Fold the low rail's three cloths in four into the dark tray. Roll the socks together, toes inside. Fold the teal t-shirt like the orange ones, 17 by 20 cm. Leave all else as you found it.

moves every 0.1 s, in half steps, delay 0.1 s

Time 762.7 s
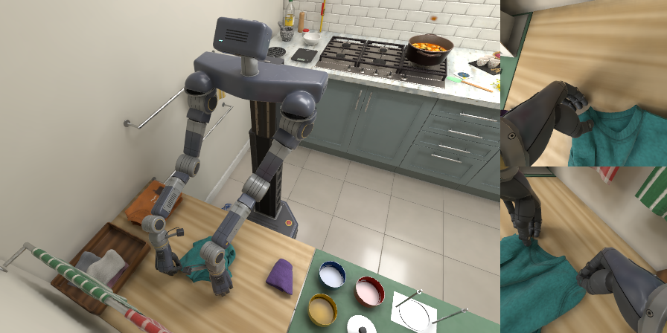C549 R407769347524596511496512401000t514543624i521549625m502551627r487547621l472549609e415712442 L448776334482591538471458586032t515476625i521430625m504430625r487430622l472428609e492707404

L504498509
L504500509
L504498507
hold
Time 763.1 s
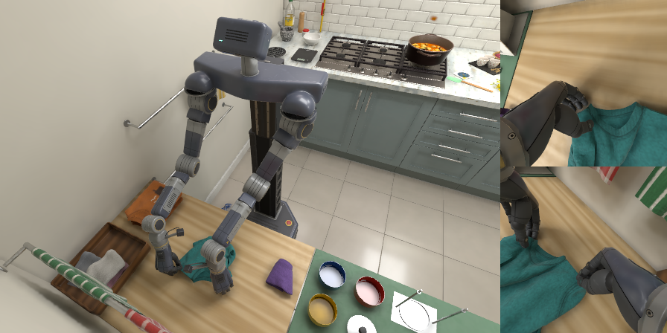C549 R407769347524596511496512401000t514543624i521549625m502551627r487547621l472549609e415712442 L448776335482591538471458586032t515476625i521430625m504430625r487430622l472428609e493709405

hold
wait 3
Lt500495500i500504500m500505500r500505500l500505500
L501500502
Lt500495500i500504500m500505500r500505500l500505500
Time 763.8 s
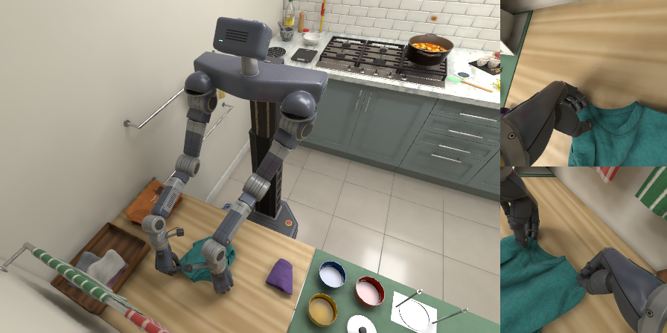C549 R407769347524596511496512401000t514543624i521549625m502551627r487547621l472549609e415712442 L448775336482591538471458586027t515474625i521432625m504433625r487432622l472431609e493709406

Lt500495500i500504500m500505500r500505500l500505500
Lt500496500i500504500m500505500r500505500
Lt500496500i500504500m500505500r500505500l500504500
Lt500495500i500504500m500505500r500506500l500504500
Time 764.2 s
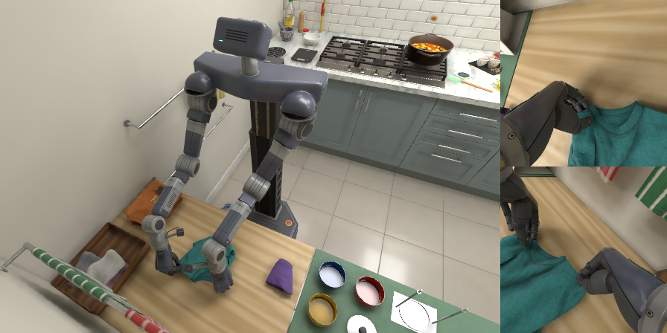C549 R407769347524596511496512401000t514543624i521549625m502551627r487547621l472549609e415712442 L448776336482591538471458586015t516468625i521437625m504439625r487439622l473436609e493709406

Lt499495500i500504500m500505500r500506500l500504500
Lt499495500i500504500m500505500r500506500l500504500
Lt500495500i500505500m500505500r500506500l500504500
Lt500494500i500505500m500505500r500506500l500504500
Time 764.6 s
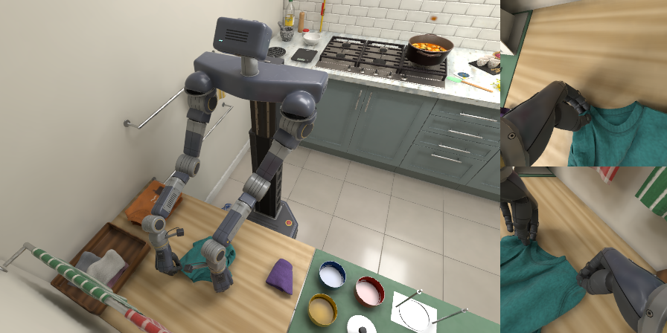C549 R407769347524596511496512401000t514543624i521549625m502551627r487547621l472549609e415712442 L448776336482591538471458586005t515463625i521442625m504445625r487446622l472441609e493709406

Lt500494500i499505500m500505500r500506500l500504500
Lt500493500i499506500m500506500l500504500
Lt500492499i500507499l500504500
Lt501496498i500509497l500504500
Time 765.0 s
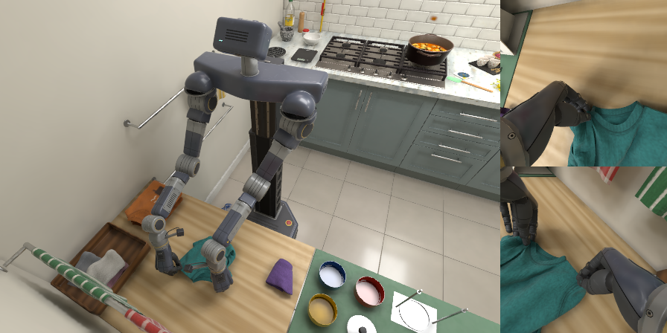C549 R407769347524596511496512401000t514543624i521549625m502551627r487547621l472549609e415712442 L448776336482591538471458586000t514461626i521445627m504449627r487452622l472446609e493709406

Lt501484496i499510497m501507497l500504500
Lt503473491i498514495m501510495
Lt504462484i498519492m501512493
Lt504462484i498521491
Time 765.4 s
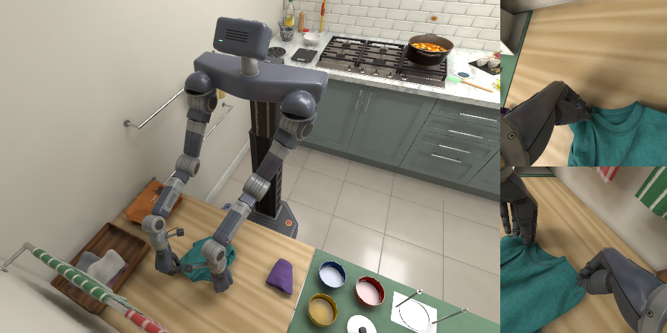C549 R407769347524596511496512401000t514543624i521549625m502551627r487547621l472549609e415712442 L448776336482591538471458586000t515461626i521447626m503449628r487453622l472451609e493709406

hold
L501500502t505464484
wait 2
L501500502
hold
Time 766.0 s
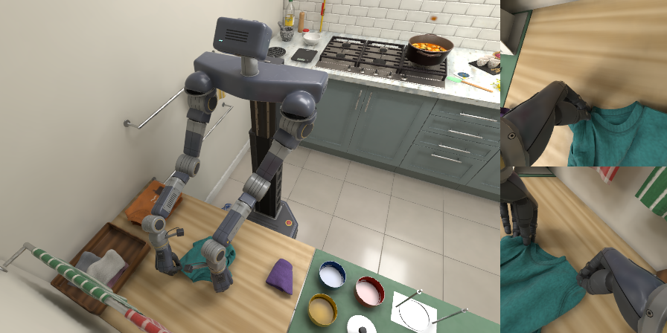C549 R407769347524596511496512401000t514543624i521549625m502551627r487547621l472549609e415712442 L448776336482591538471458586000t514460626i521446627m501450627r487453622l472451609e493709406

L501500502
hold
L501500502
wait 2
L501500502
hold
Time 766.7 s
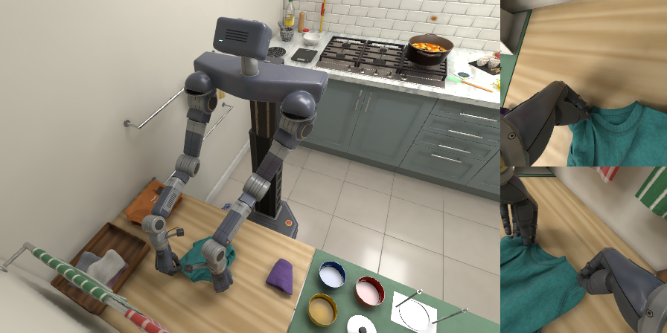C549 R407769347524596511496512401000t514543624i521549625m502551627r487547621l472549609e415712442 L448776336482591538471458586000t514460626i521446627m501450627r487453622l472451609e493709406

L501500502
hold
L502500500
L502500500501500502500
hold
